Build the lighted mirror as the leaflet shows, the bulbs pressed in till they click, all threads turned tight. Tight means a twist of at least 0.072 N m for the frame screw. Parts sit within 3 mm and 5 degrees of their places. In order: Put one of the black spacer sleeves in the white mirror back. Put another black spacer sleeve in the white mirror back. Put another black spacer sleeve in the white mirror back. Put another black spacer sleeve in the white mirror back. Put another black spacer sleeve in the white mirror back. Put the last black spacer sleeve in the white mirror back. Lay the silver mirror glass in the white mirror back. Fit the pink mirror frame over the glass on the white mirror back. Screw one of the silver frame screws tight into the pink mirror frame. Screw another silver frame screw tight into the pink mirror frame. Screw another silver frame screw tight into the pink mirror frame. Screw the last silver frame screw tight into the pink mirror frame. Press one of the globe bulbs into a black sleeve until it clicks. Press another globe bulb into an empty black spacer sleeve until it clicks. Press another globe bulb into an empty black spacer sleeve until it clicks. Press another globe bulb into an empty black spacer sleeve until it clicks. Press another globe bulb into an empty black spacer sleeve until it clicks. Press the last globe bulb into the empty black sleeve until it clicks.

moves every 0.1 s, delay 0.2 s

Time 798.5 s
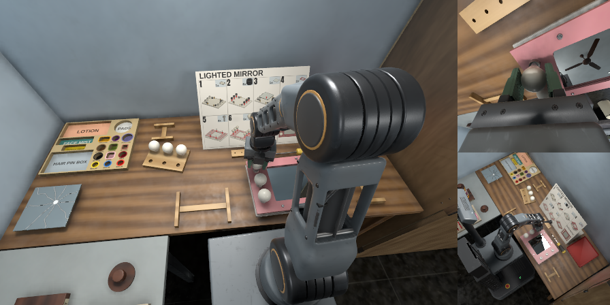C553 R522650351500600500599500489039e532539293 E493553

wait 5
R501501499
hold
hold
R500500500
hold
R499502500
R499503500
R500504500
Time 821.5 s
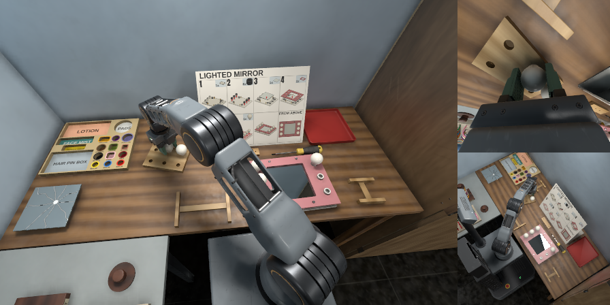C553 R438657376500600500563500577040e489576318 E493553

R529456495500503500500
R544463493500505500500
R556475492500506500500
R562485492500506500500
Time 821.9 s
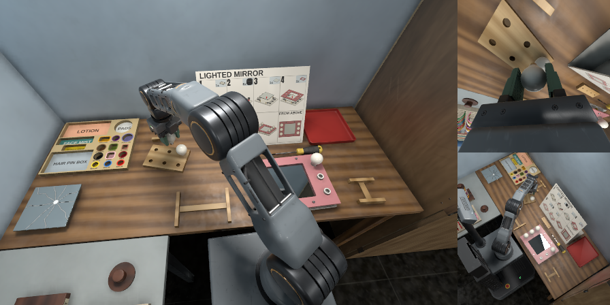C553 R446641374500600500566500575040e495565314 E493553

R564493492500506499500
R565496492500506499500
R566497491499506499500
R565497490499506500500
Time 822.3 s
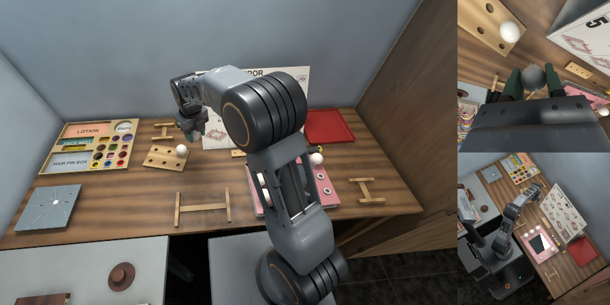C553 R471635371500600501572500570040e510550306 E493553

R564499488500506500500
R564500486500506499500
R563501485500506499500
R563502484500506499500
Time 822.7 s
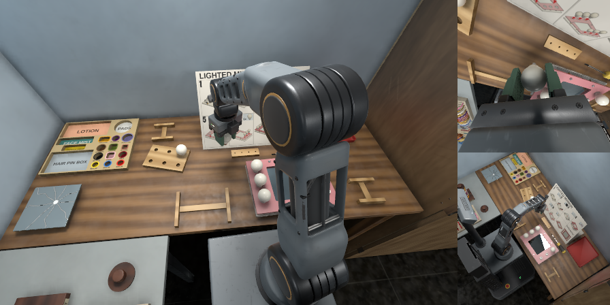C553 R498634367499600501577500563040e523543299 E493553

R562503482500506499500
R562504481500507499500
R563504480500507500500
R562504480500506500500
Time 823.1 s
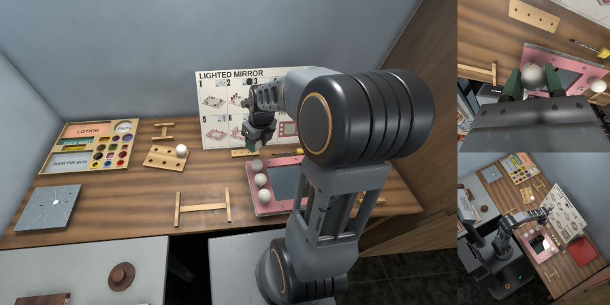C553 R524635360500600501583500556040e532538291 E493553

R562504480500506499500
R562505480500506499500
R563506480500506499500
R562507481499506499500
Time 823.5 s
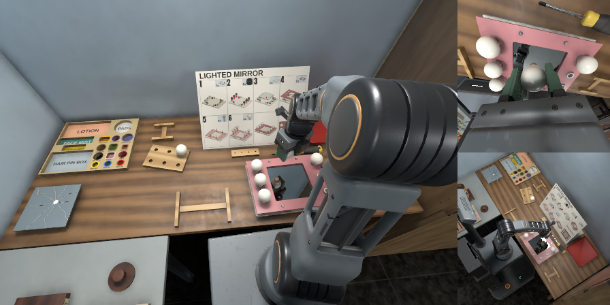C553 R550637352499600501588500548040e538537285 E493553

R556512484499506499500
R548517489500505500500
R531521494
R514520498500501499500
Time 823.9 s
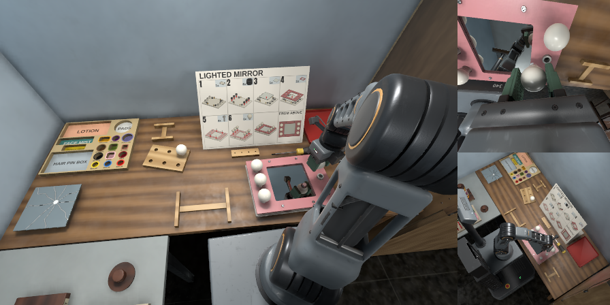C553 R574640344499600500591500541040e544537285 E493553

R504513500
hold
hold
R500500500
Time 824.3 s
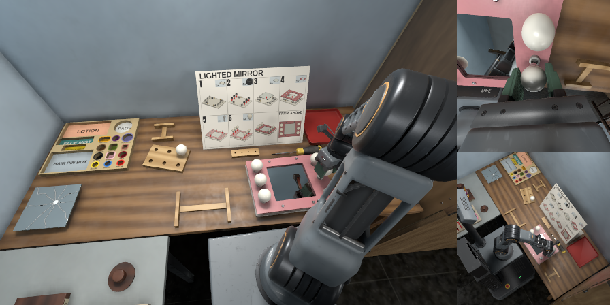C553 R579647343500600500592500540040e549539290 E493553

hold
R500502501
R501504502
R501505502
R501505500
R500504500
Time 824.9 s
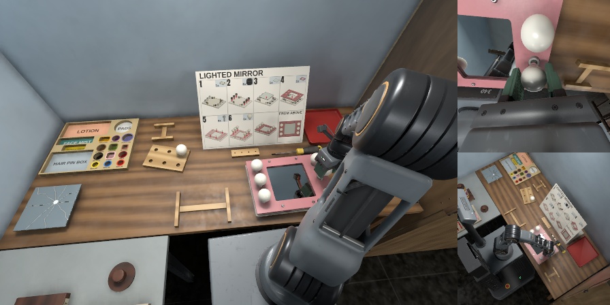C553 R580648344500600501592500539040e549539291 E493553

R500503500
R500503500
R500504500
R500505500
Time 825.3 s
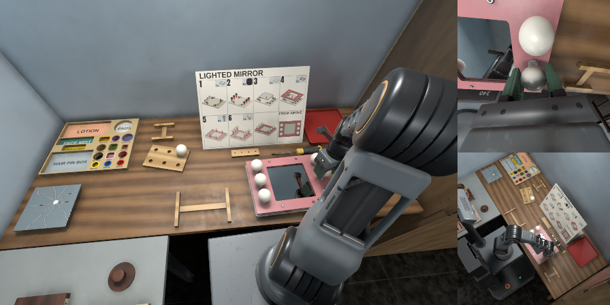C553 R580650344500600501592500539040e550540292 E493553

R500500500
hold
hold
hold
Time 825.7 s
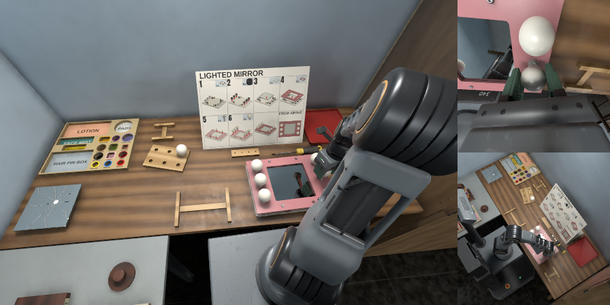C553 R580650344500600501592500539040e550540292 E493553

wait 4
R500500499
hold
R499500499
hold
R500501500
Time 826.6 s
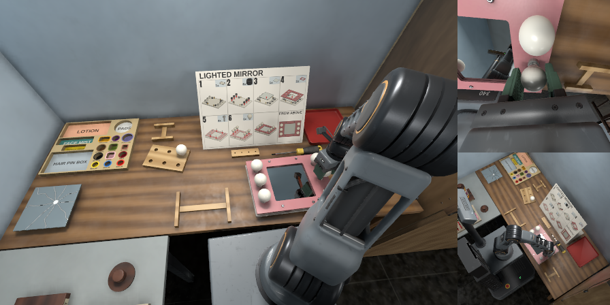C553 R580650344500600501592500539040e550540292 E493553

hold
R500501500
R500502500
R500503500
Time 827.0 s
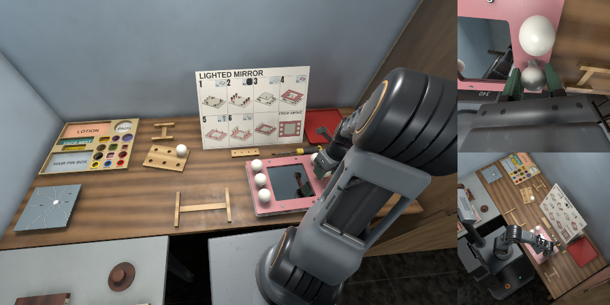C553 R580650344500600501592500540040e550540292 E493553

R500504500
R500503500
hold
hold
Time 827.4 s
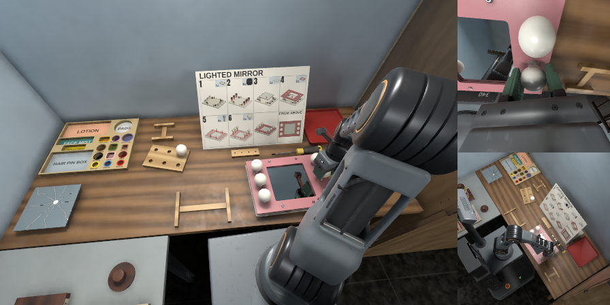C553 R580651344500600501592500539040e550540293 E493553

R500503500
R500506500
R500507500
R500509500
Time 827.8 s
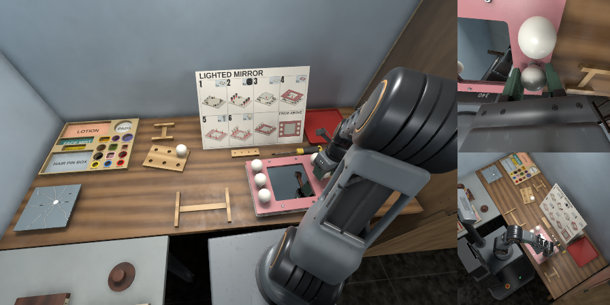C553 R580652344500600501592500539040e551541293 E493553

R500512500
R500514500
hold
hold
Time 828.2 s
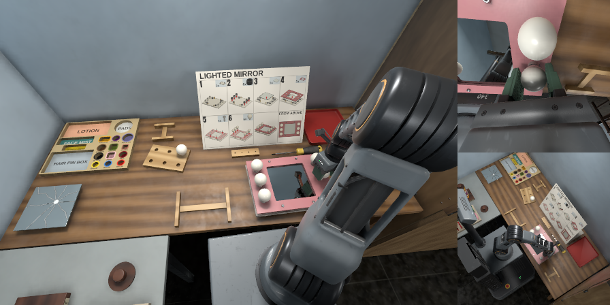C553 R580652344500600501592499540040e551541294 E493553

R500510499
R500506499
R500502499
R500499499
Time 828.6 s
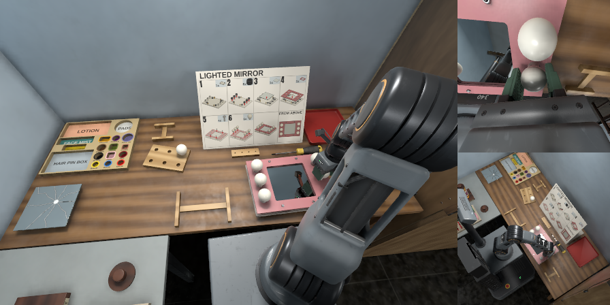C553 R580653344500600501592499540040e551541294 E493553

R500498499
hold
hold
R500500500500500500500
hold
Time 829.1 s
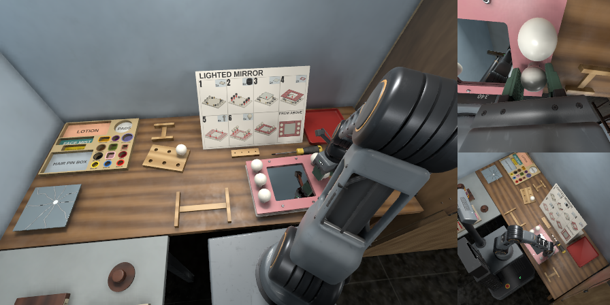C553 R580652344500600501592499540040e551541293 E493553

hold
hold
R500500500500500501510
R500500500500500501509
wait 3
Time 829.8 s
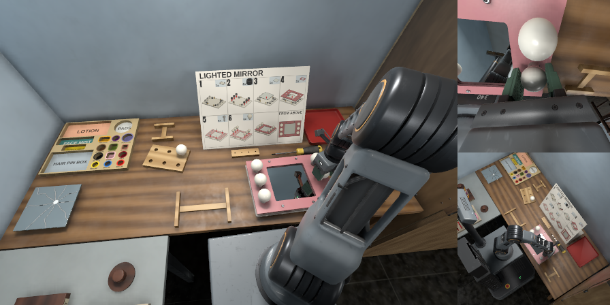C553 R580653344501600501592498540040e551541293 E493553

hold
hold
hold
R500496500
R500488500499500501500
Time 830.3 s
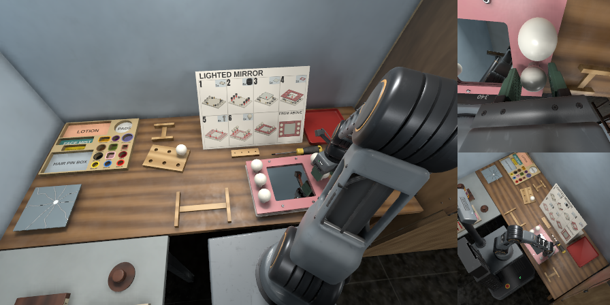C553 R580653344501600501592499540049e551541293 E493553

R498479500
R492473502
R480473505
R462479509
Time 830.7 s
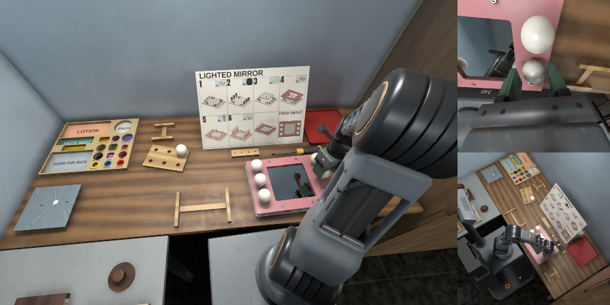C553 R579646344500600500592500539049e549540291 E493553

R447486513500501500500
R440491514
R438495515500501500500
R438498515
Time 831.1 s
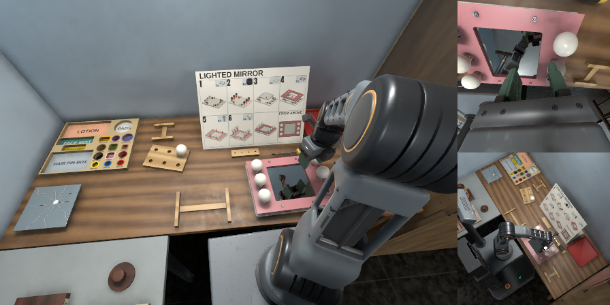C553 R562638348500600501592500539049e542537284 E493553

R438500515
R438500515
R437501515500501501500
R438501515
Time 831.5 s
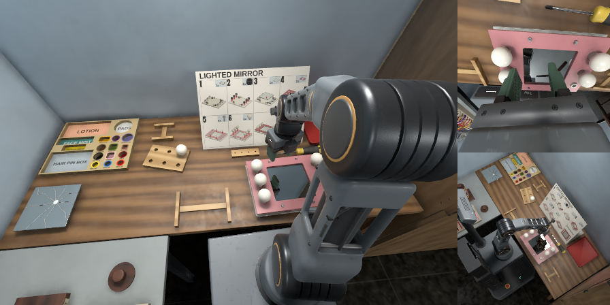C553 R536637354501600501592499538049e536537285 E493553

R437501515
R437500516
R437501516499501500500
R438501516
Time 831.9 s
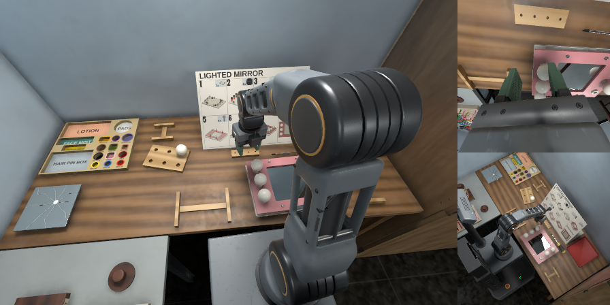C553 R510637360500600501593499537049e530539291 E493553

R438502515
R438503515
R438506516
R438510516500501501500
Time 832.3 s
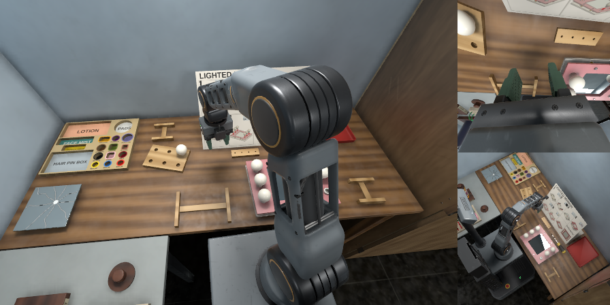C553 R485637366501600500593499537049e519544300 E493553

R442515515
R448521513
R460524510
R477524506
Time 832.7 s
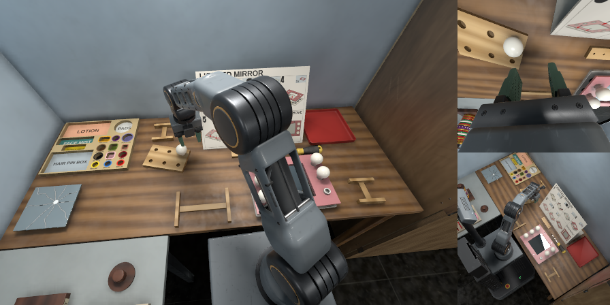C553 R460641372501600500593500536049e506554309 E493553

R490519503
R497510501
R499503501
hold
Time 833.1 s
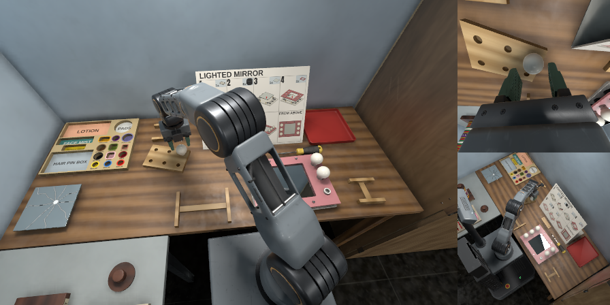C553 R451650373500600500593500536049e498563314 E493553

hold
R501506500501501500500
R501512500
R501516500
R500517500
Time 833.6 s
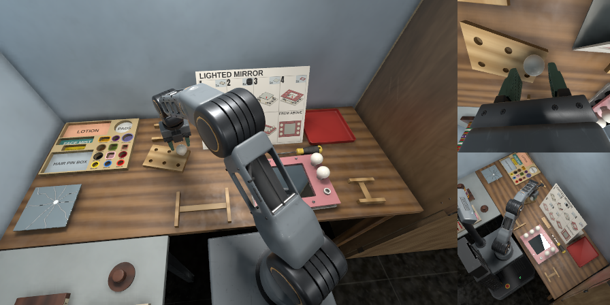C553 R451651374500600500594500535049e498563314 E493553

R500516500
R500514500
R501508500
hold
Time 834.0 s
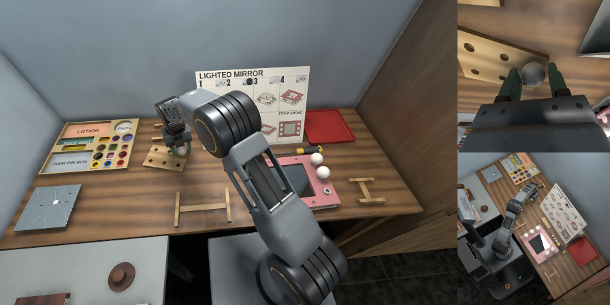C553 R451658374500600501594500535049e497566316 E493553

hold
R499500500500500500493
hold
R500500500
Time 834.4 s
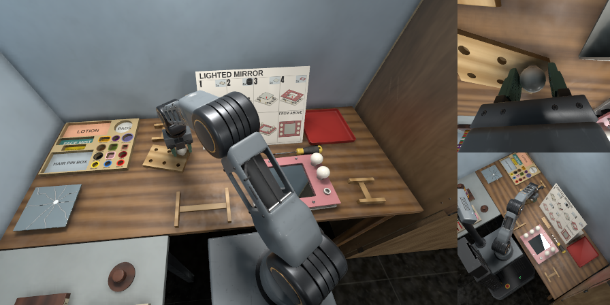C553 R451660374500600501594500535049e496567316 E493553

hold
hold
R500500500500500500493
hold
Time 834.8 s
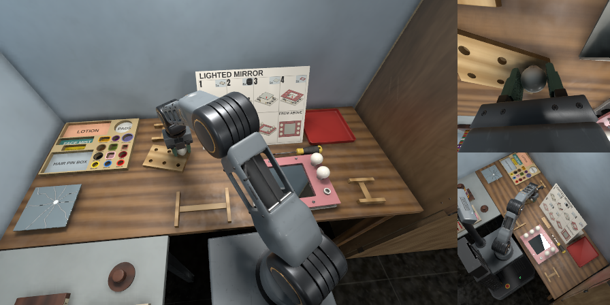C553 R451660374500600501594500535042e496567316 E493553

hold
hold
R500500500500500500493
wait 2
R500490500
R502480499
R512467496
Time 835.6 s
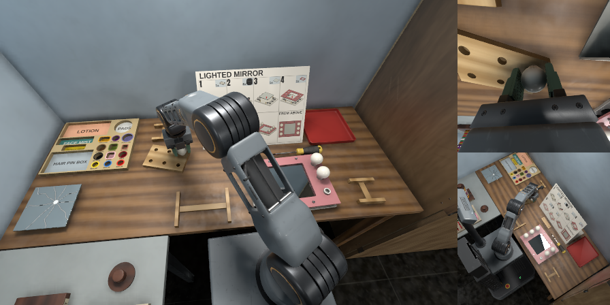C553 R451660374500600501594500535040e496567316 E493553

R523460492
R535456488
R545459485499499500500
R553469482
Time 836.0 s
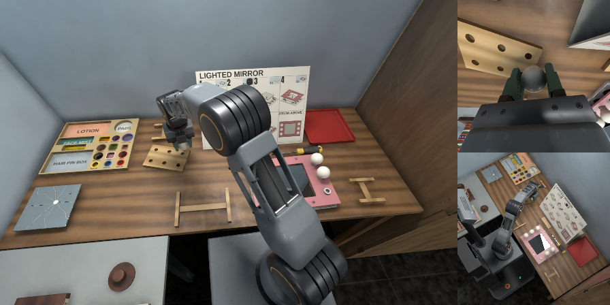C553 R456648372500600501594500535040e501559312 E493553

R559479480
R562489479
R563495478500499499500
R563499478
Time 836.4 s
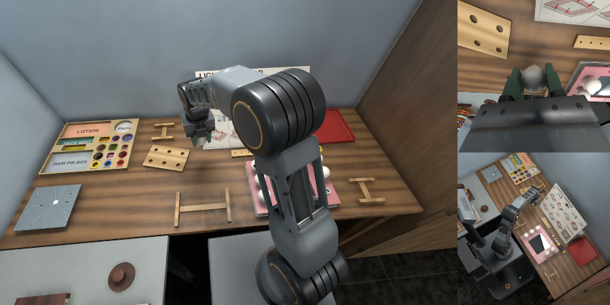C553 R477634365499600501593501536040e515545301 E493553

R564500478
R564500478
R564500478499499500500
R564500478
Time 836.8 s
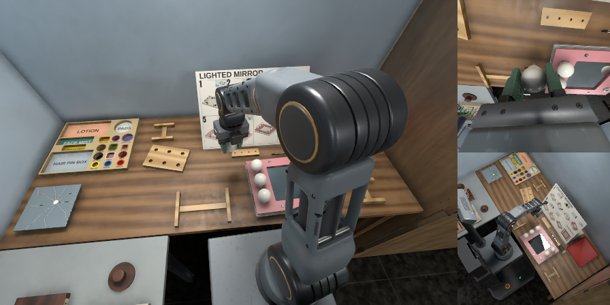C553 R503633356499600501593500537040e527538289 E493553

R563501478
R563501478500499499500
R564501478
R564502479
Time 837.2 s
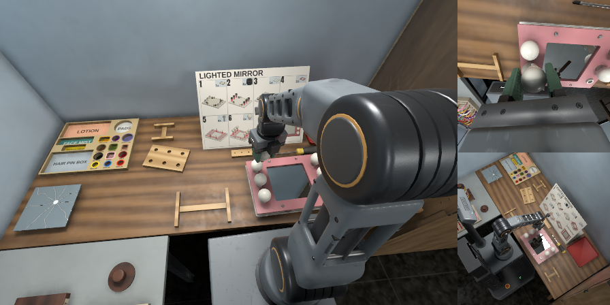C553 R529633348499600500593501538040e535535278 E493553

R563504479
R563508478500499499500
R561513479
R555520481
